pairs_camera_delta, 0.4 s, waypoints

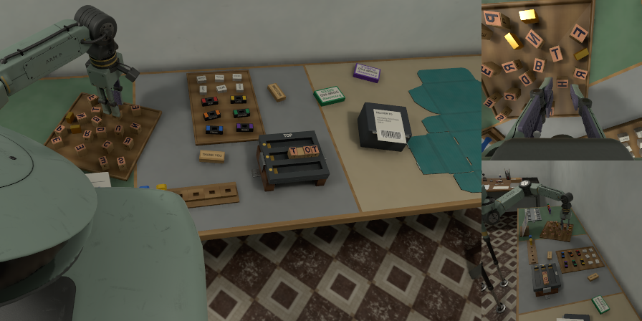R -340 -153 1091, -7 60 80, 29 -75 59, 31. Base. Camera 865, 7 -60 -80

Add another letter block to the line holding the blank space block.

position x=-1 y=+11 z=+16 rotation rx=+0.0 ry=-0.3 rz=-0.4
